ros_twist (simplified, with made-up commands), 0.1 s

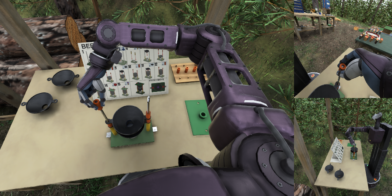R 363 35 286, -50 1 -87, 0 100 1, 8, tips 12 27 105, 21 45 105, 5 50 105, -9 36 47, -18 35 43. Base. Camera 116 -28 638, 51 -20 -84, -37 -93 0

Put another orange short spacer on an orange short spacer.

twist: {linear: {x: 0.005, y: 0.008, z: -0.199}, angular: {x: -0.03, y: -0.09, z: 0.00}}
gripper: {position: 0.000}
thumb: {thumb_x: 0.000, thumb_y: 0.000, thumb_z: 0.000}
index: {index_x: 0.000, index_y: 0.000, index_z: 0.000}
middle: {middle_x: 0.000, middle_y: 0.000, middle_z: 0.000}
ring: {ring_x: 0.000, ring_y: 0.000, ring_z: 0.000}
little: {little_x: 0.000, little_y: 0.000, little_z: 0.000}
cmd_vel: {linear: {x: 0.000, y: 0.000}, angular: {z: 0.00}}
